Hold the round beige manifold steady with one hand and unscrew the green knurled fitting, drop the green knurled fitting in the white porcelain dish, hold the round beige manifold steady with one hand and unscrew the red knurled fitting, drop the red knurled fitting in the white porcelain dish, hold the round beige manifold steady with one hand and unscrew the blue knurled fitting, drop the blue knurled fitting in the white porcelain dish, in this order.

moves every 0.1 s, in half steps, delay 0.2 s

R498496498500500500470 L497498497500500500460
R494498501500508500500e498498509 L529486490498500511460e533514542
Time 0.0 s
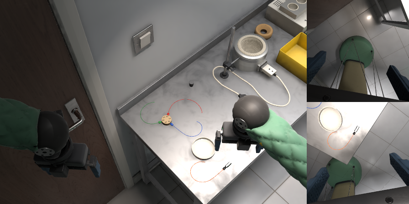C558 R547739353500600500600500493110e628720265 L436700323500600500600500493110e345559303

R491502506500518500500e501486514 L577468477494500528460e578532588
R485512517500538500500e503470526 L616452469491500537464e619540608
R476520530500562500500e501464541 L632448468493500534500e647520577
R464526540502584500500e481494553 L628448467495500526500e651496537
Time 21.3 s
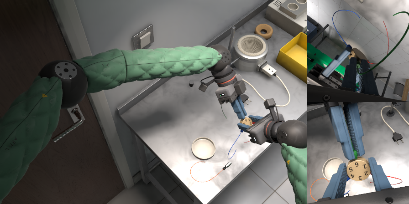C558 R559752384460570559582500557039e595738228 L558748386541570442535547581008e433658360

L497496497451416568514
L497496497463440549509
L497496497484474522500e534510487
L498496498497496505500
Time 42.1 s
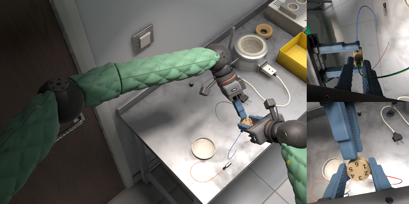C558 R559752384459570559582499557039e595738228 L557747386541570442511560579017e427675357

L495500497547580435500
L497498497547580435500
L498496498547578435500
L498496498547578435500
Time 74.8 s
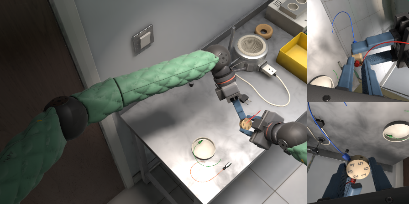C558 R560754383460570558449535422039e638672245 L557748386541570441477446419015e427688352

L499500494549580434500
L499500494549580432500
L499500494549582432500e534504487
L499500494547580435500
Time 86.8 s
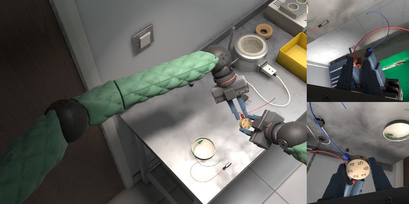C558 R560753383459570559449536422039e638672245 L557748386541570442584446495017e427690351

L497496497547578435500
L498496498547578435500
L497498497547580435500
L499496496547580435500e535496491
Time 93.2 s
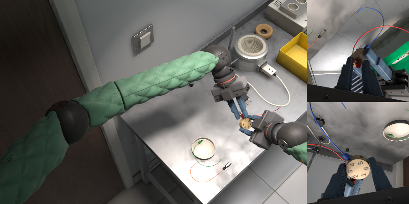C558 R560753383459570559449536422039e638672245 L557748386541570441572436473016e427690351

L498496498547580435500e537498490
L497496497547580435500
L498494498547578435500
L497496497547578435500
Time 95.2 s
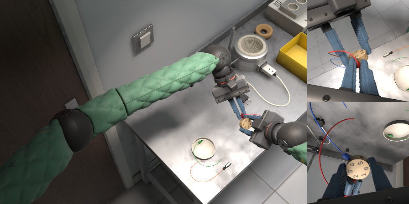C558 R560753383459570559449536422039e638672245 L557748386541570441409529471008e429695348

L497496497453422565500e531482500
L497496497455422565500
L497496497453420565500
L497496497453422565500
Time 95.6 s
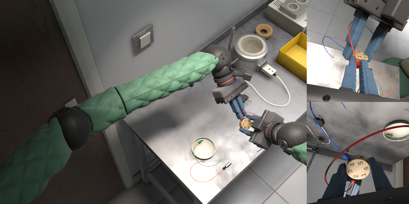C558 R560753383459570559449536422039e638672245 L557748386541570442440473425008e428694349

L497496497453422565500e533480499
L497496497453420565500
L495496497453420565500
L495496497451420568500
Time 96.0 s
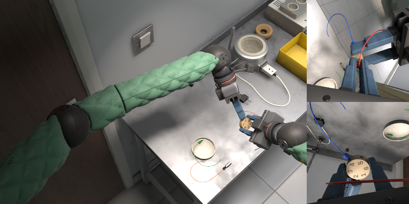C558 R560753383459570559449536422039e638672245 L557748386541570442507434425008e427692350

L497496497453422565500e535480501
L497496497453422565500e532470505
L497496497453420565500
L497496497453422565500
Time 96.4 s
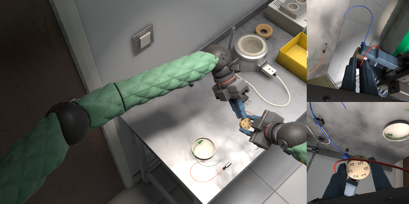C558 R560753383459570559449536422039e638672245 L557748386541570442572436473008e427689351

L497496497453422565500e532482497
L497496497453420565500
L495496497453420565500
L495496497453420565500e530486496
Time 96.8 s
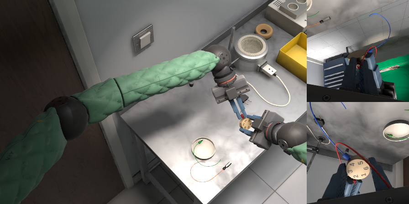C558 R560753383459570559449536422039e638672245 L557748386541570442590478537008e427686353

L497496497453422565500
L497496497453420565500
L497498497453420565500e532484497
L497496497451418568500e533468503
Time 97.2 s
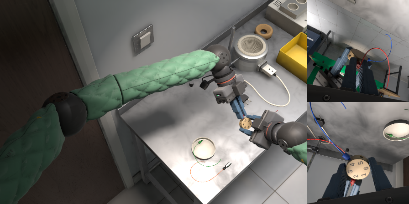C558 R560753383459570559449536422039e638672245 L557748386541570442552535578008e426684354

L497496497451418568500e537450509
L497496497458428560515e538448506
L498496498477460534509
L497496497
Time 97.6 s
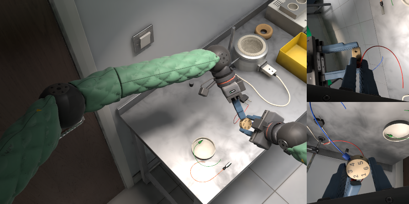C558 R560754383459570559449536422039e638672245 L557748386541570442482569570009e427674357

hold
hold
hold
hold
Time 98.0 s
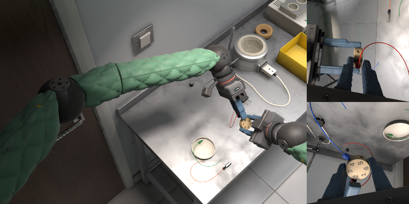C558 R560753383459570559449536422039e638672245 L557748386541570442475570567017e427673358

hold
hold
L498496498521534473500
L497496497539566445500
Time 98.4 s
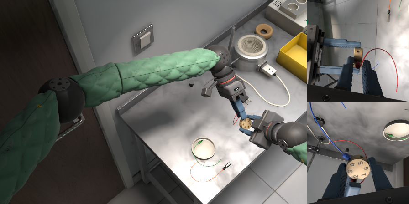C558 R560753383459570559449536422039e638672245 L557748386541570442475570567017e427673358

L497496495547580433500e528564469
L495496497547578435500e527570466
L495500497547578435500
L498498498547580435500
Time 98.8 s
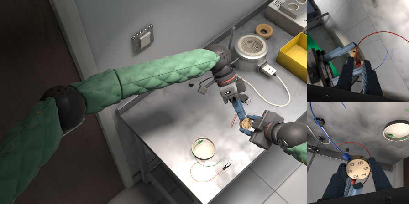C558 R560753383459570559449536422039e638672245 L557748386541570442540544581017e426683354

L498496498548578437500
L497496497547580435500
L497496497547580435500e534504487
L499496496547580435500
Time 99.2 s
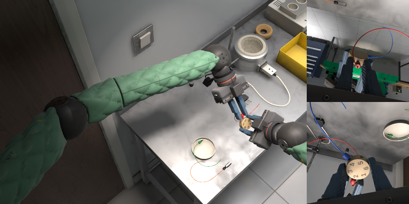C558 R560753383459570559449536422039e638672245 L557748386541570442587489548017e427688352

L498494498547578435500
L497498497547580435500
L497496497547580435500e532500489
L497496497547580435500
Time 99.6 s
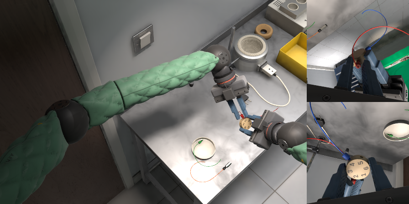C558 R560753383459570559449536422039e638672245 L557748386541570442580442485017e427690351

L498496498549580432500
L497496497547580435500
L497496497547580435500e534498489
L498494498547580435500
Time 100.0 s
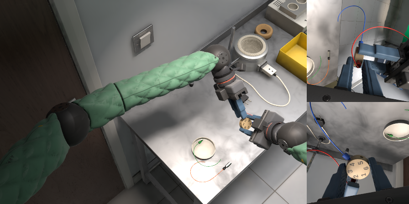C558 R560753383459570559449536422039e638672245 L557748386541570441522430432017e428692350

L498496498549580434500
L497496497547578435500
L497498497545578435500e532498489
L497496497547578435500
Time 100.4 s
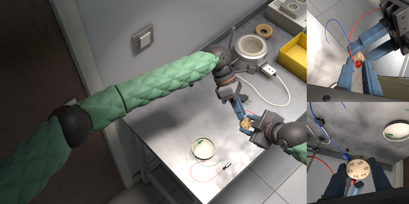C558 R560753383459570559449536422039e638672245 L557748386541570442451463421017e428694349

L497496497549580434500
L495496497547580435500e531496491
L497496497547582435500
L498496498547580435483
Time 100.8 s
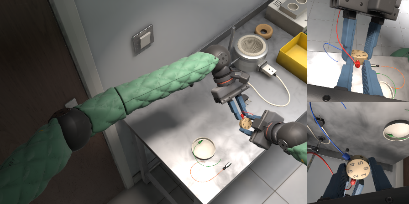C558 R560753383459570559449536422039e638672245 L557748386540570441410518460017e428695348

L497496497535556452500
L498496498517526476500
L496496499
hold
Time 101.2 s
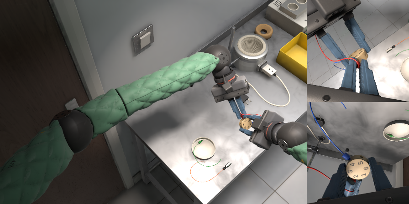C558 R560753383459570559449536422039e638672245 L557748386541570442415553504008e429696347

L495496497486476519500e529484500
L497496497468446544500
L498496498458428560500
L497496497453422565500
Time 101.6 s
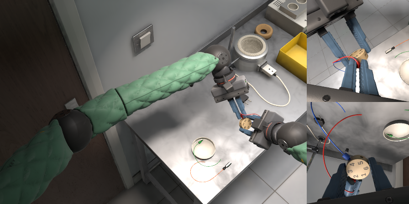C558 R560753383459570559449536422039e638672245 L557748386541570442409539484007e428695348

L497496497453420565500e529482500
L495496497453420565500
L496494499455422565500
L497496497453420567500
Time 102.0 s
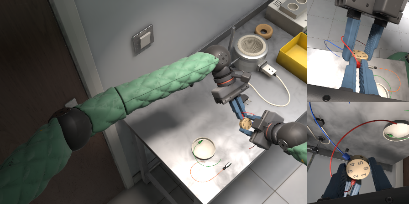C558 R560753383459570559449536422039e638672245 L557748386541570442429485432007e428694349

L497496497453420565500e531484502
L497496497451420566500
L496496499453422565500
L498496498451420568500
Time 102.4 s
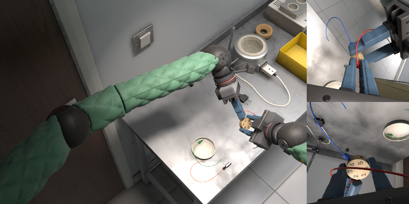C558 R560754383459570559449536422039e638672245 L557748386541570442492439421007e427693350

L497496497453420565500e531482500
L495496497453422565500e528474504
L495494497453422565500
L495496497453420565500e529480502
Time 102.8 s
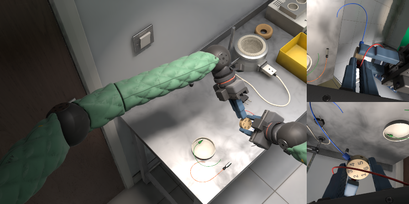C558 R560753383459570559449536422039e638672245 L557748386541570442561431460007e427690351

L498496498453420565500
L498496498453420565500
L497496497453422565500e532482497
L495496497455422565500
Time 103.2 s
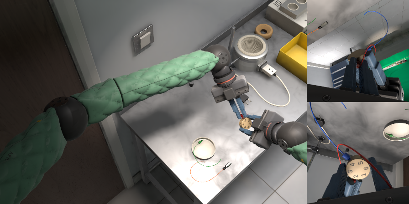C558 R560753383459570559449536422039e638672245 L557748386541570442591468525007e427687352

L495496497453422565500
L496496499451420566500
L498496498453420565500e534482497
L497496497453420567500
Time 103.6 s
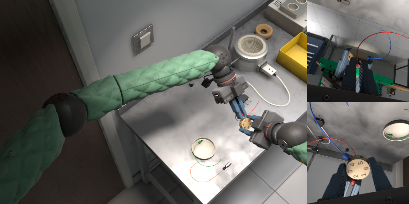C558 R560753383459570559449536422039e638672245 L557748386541570441564524573007e427685354

L497496497451418570500e533464503
L495496497451418570500e534452507
L496494499462436553514
L497496497481468527509
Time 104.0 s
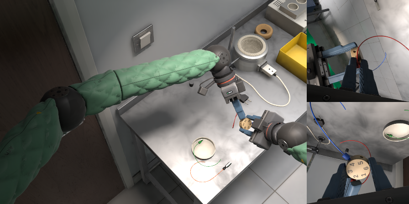C558 R560754383459570559449536422039e638672245 L557748386541570442493566575007e427677357

hold
L495496497500500502500
hold
hold
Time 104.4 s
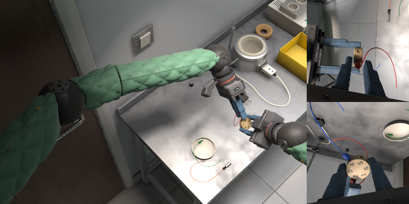C558 R560753383459570559449536422039e638672245 L557748386541570442475570567016e427675357

L497496497511518485500e532504489
L497496497530550459500
L499496496542574440500e531546471
L497498497547580435500e533574462
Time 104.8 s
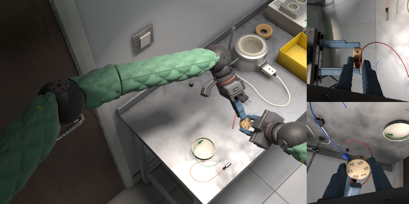C558 R560753383459570559449536422039e638672245 L557748386541571442495565576016e427675357

L497498497547580435500
L495498497545578435500
L497496497545578435500
L498496498547578435500
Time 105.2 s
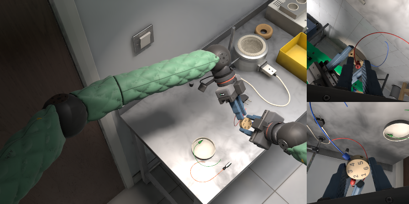C558 R560753383459570559449536422039e638672245 L557748386540570441563525573016e427686353

L500496498547578435500
L497496497547578435500e532504489
L497496497547580435500
L498496498549582434500
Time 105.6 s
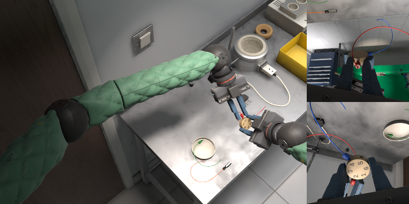C558 R560753383459570559449536422039e638672245 L557748386541570442591469527016e427690351

L497496497547580435500
L497496497547578435500e531500491
L497496497547580433500
L498494498547580435500
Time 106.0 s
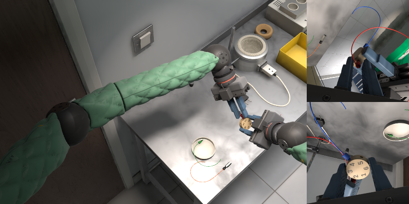C558 R560753383459570559449536422039e638672245 L557748386541570442563432462016e427691350

L497498497548578437500
L497496497547578435500
L497496497547580435500e533496491
L497496497547580435500
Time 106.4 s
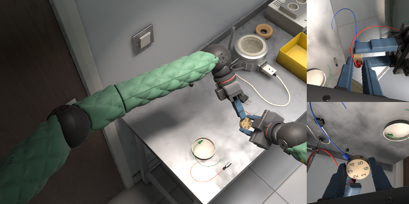C558 R560753383459570559449536422039e638672245 L557748386541570442495438422016e428694349

L498496498547580435500
L497498497547580435500
L497496497549580432500e531496493
L498496498549578432500
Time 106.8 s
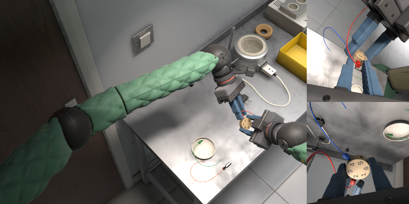C558 R560753383459570559449536422039e638672245 L557748386540570441430482431017e429695348

L496494499549580434500
L497496497547580435500
L497496497545578435500e533492493
L497496497547578435500
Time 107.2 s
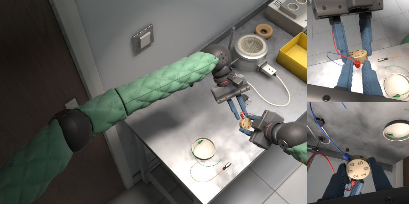C558 R560753383459570559449536422039e638672245 L557748386540570441409539484017e429696347

L496496499546574439484
L497496497529548461500
L497496497511518485500
hold
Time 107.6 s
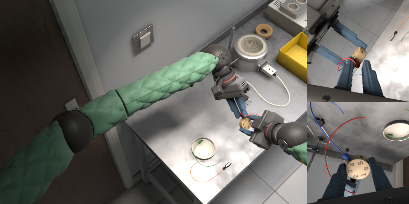C558 R560753383459570559449536422039e638672245 L557748386540570442437568538009e429697347

hold
hold
L497496497481468525500
L497496497462436551500e529484500
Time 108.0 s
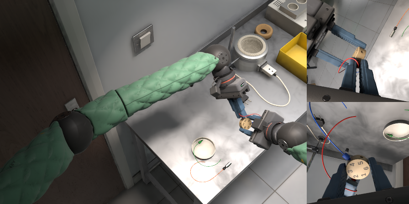C558 R560753383459570559449536422039e638672245 L557748386541571442438568539007e429697347

L497496497453420565500
L498496498453422565500
L497496497453420565500
L497496497455422565500e527482500
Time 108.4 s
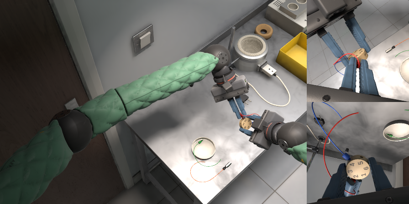C558 R560753383459570559449536422039e638672245 L557748386541570441409538482007e429696347

L497496497453420565500
L498496498453422565500
L497496497453420565500
L497496497455422565500e529482500
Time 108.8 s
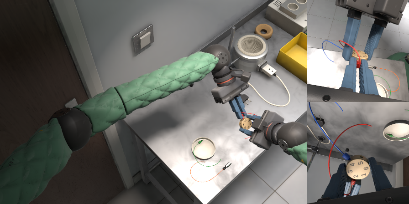C558 R560753383459570559449536422039e638672245 L557748386541570441430482430007e428695348

L497496497453420565500
L497496497453422565500
L497496497453420567500
L497496497455422565500e531482502
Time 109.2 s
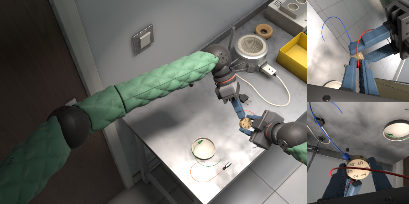C558 R560753383459570559449536422039e638672245 L557748386541570442495438422007e428693349

L497496497453420565500
L495496497453422565500
L497496497452422563500e533482499
L497496497453420565500e530472506
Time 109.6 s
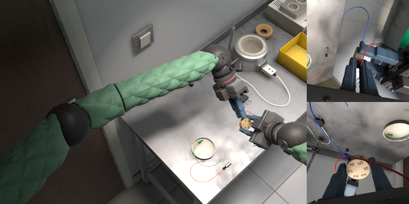C558 R560753383459570559449536422039e638672245 L557748386541570442563432462007e427692350

L497496497453422565500
L497496497455422565500
L497496497453420565500e530484498
L497496497453420565500
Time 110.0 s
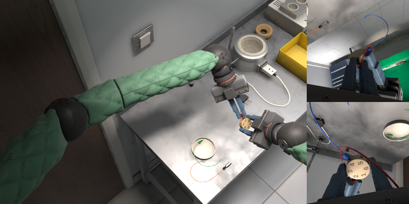C558 R560753383459570559449536422039e638672245 L557748386541570442591469526007e427688352

L495496497453422565500
L495498497453422565500e532484497
L496496499453420565500
L496494499451418568500
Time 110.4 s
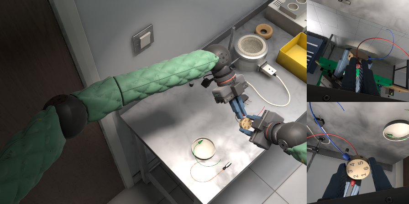C558 R560754383459570559449536422039e638672245 L557748386541570441563525574007e427685353

L496494499451418568500e532458507
L496492499451420568500e536426515
L494490501464438553500e539438512
L494492501483468526500
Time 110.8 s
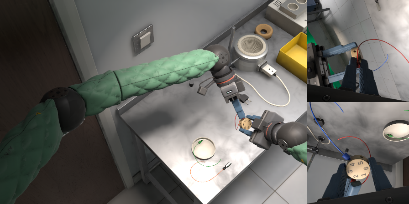C558 R560753383459570559449536422039e638672245 L557748387541570441493567574007e427676357

hold
L496496499500500500500
hold
hold
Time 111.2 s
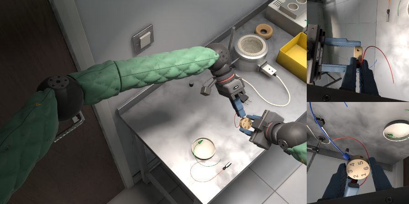C558 R560753383459570559449536422039e638672245 L556747387541570442475570567007e427672358

hold
hold
hold
L497496497
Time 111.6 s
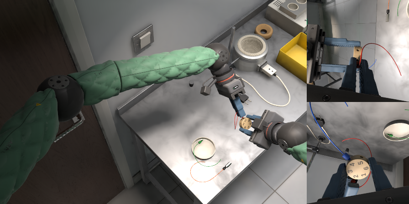C558 R560753383459570559449536422039e638672245 L556747387541570442475570567007e427672358

hold
hold
hold
L496494499
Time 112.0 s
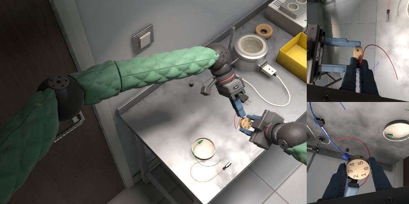C558 R560753383459570559449536422039e638672245 L556747387541570442475570567007e427672358

L494490501
L490482508
L483474516
L476468521505508495500
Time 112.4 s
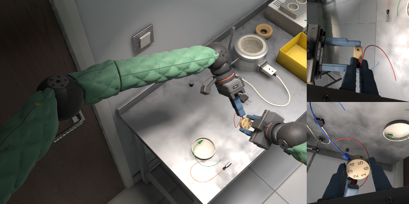C558 R560753383459570559449536422039e638672245 L556746388541570442475570567007e426671359

L472468520510520490500
L470476515518538480500
L471488506526554470500e529502490
L473500498532568460500e532508489
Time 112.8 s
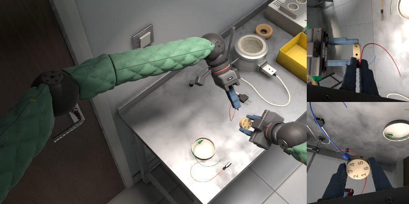C558 R560753383459570559449536422039e638672245 L551740393538571441491566574007e424669360

L474506491536576456500e528514488
L475512489535582454500e534518485
L473514489533584452500e536518486
L473516487531588453500e535516484
